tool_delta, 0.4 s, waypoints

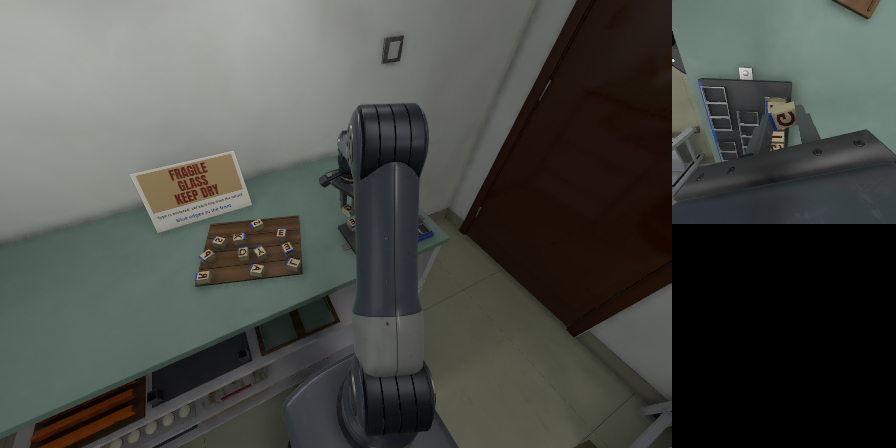R 41 576 611, -1 100 0, -71 -1 70, 34. Base. Head -26 47. Camera 1522, 0 73 68, 100 0 0

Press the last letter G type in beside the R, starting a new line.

R395405507501499531490 B500500500 E501500
